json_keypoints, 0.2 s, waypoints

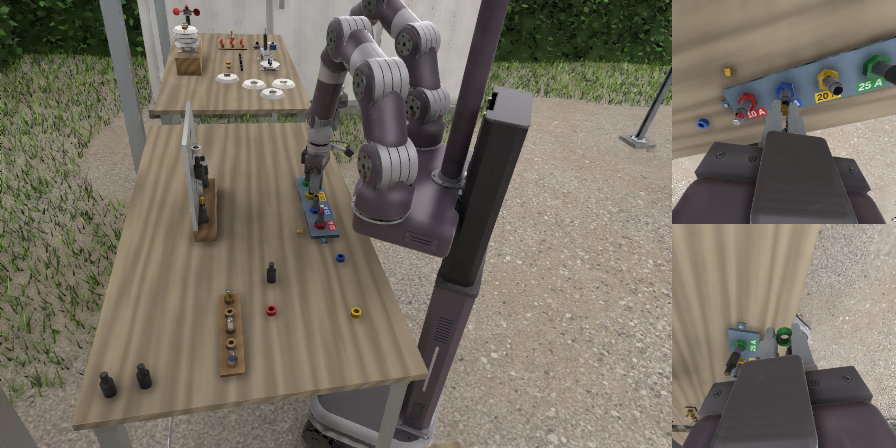R 399 -382 153, -1 1 -100, -57 -82 0, 23. L 317 -70 100, 1 0 -100, 11 -99 0, 10. Base. Camera -107 1007 815, 25 -77 -59, -93 -36 8
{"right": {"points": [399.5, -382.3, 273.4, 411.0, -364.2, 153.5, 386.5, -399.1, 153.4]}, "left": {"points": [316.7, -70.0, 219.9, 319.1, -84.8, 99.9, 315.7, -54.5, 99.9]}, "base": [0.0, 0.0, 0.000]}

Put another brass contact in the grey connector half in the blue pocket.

{"right": {"points": [399.6, -381.9, 273.5, 404.7, -372.9, 153.5, 392.8, -389.8, 153.5]}, "left": {"points": [315.4, -72.2, 214.9, 317.2, -82.8, 94.9, 315.0, -62.6, 94.8]}, "base": [-0.1, -0.1, -0.001]}
